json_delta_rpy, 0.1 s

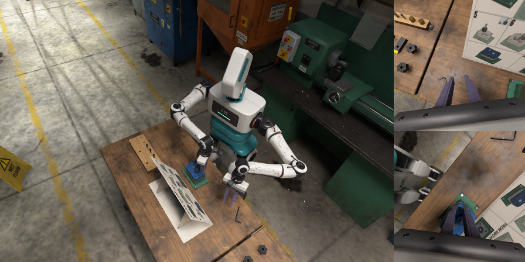R 421 97 988, 0 0 -100, 94 34 0, 21. L 488 341 999, 33 8 -94, 22 -98 0, 32. Base. Camera 1111 630 2310, -50 -44 -75, -69 72 4

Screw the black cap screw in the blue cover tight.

{"right": {"rotation": {"roll": 0.0, "pitch": 0.0, "yaw": 12.4}}}
